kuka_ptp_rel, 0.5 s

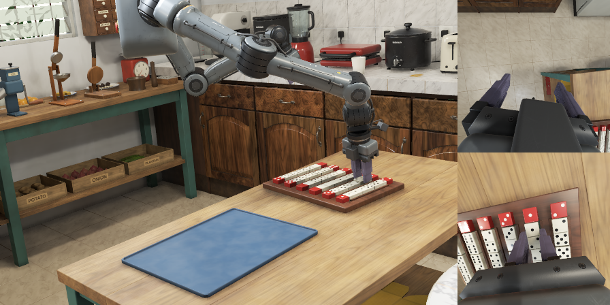R joints 53 40 -64 41 -63 -5 -129, 569 -424 864, 13 20 -97, 48 -87 -11, 26. L joints 18 8 -11 104 19 -97 12, 580 255 1057, 41 8 -91, 33 -94 7, 94. Torso joints 720. Base. Camera -57 -2026 1434, 14 95 -27, 98 -17 -8

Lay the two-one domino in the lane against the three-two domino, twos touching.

R: PTP_REL {A1 -3.11, A2 3.13, A3 0.23, A4 9.90, A5 4.50, A6 -6.78, A7 4.01}
R: GRIP(0.0)
L: PTP_REL {A1 0.06, A2 0.00, A3 0.02, A4 -0.04, A5 -0.01, A6 0.00, A7 -0.02}
